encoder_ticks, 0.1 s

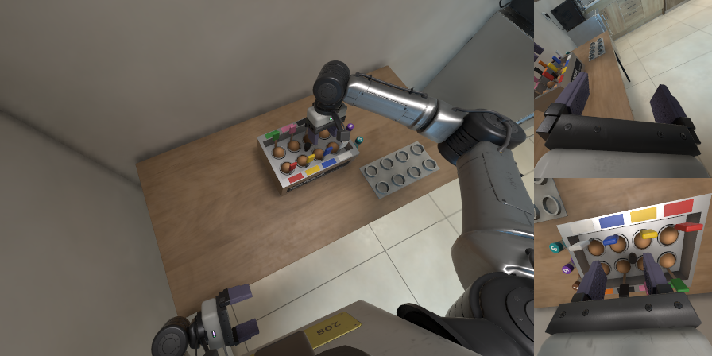R joints 58 52 -66 101 79 -101 42, 472 -303 222, -24 -2 -97, -7 100 0, 57. L joints -45 3 -2 139 81 -92 60, 111 64 194, -8 -98 -18, -82 16 -54, 94. Torso joints 443. Base. Camera 211 -20 785, 32 -12 -94, -36 -93 0
2704,2635,1293,3198,2952,894,2525,57,1538,2082,2028,3628,2968,1004,2733,94,443,0,0,2048

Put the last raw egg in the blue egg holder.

2794,2612,1254,3203,3012,867,2570,94,1538,2082,2028,3629,2967,1003,2734,94,442,0,0,2048
